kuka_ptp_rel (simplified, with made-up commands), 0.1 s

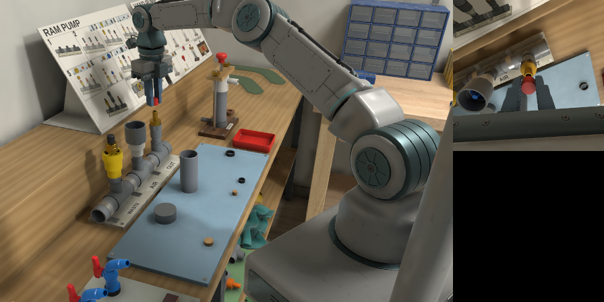R joints 7 63 28 43 -25 79 0, 756 38 996, -1 0 -100, 23 -97 0, 20. Torso joints 564. Base. Camera -204 589 1433, 67 -57 -48, -64 -77 4

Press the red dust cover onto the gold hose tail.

GRIP(0.0)
